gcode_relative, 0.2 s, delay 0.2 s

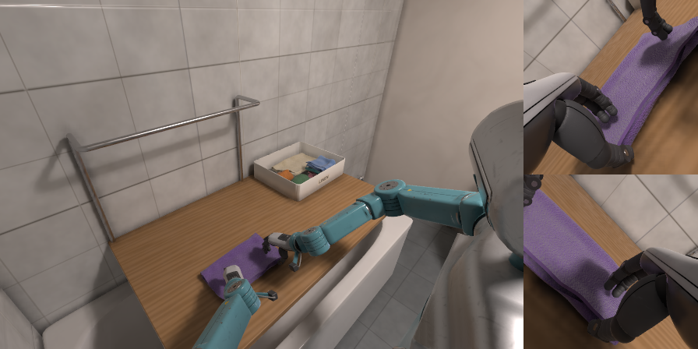R 581 -96 33, 24 0 -97, 97 0 24, 46, tips 15 16 124, 21 77 125, 4 77 125. L 583 88 32, 22 -10 -97, -88 41 -24, 46, tips 15 -16 124, 21 -77 125, 4 -77 125. Base. Camera 159 397 762, 60 -62 -51, -72 -69 -1

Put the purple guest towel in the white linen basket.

T1 G91 G1 X0.0 Y0.1 Z-1.5
T2 G91 G1 X0.0 Y-0.2 Z-2.1
